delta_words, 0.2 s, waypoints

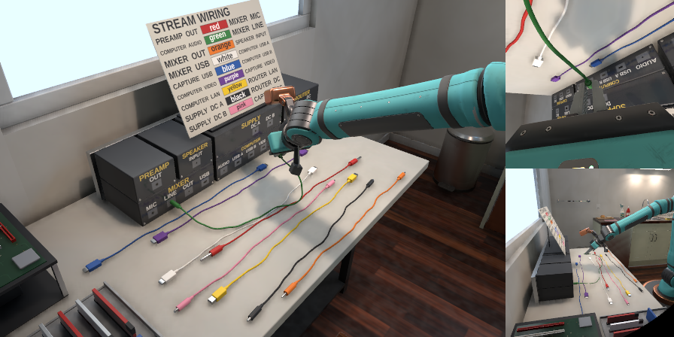R 77 572 940, -21 73 65, -95 0 -31, 11. Camera 677, 0 56 83, 100 0 0

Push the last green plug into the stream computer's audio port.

R left 100 down 50 near 25 tipaway 6 ccw 25 tipleft 4 close 10
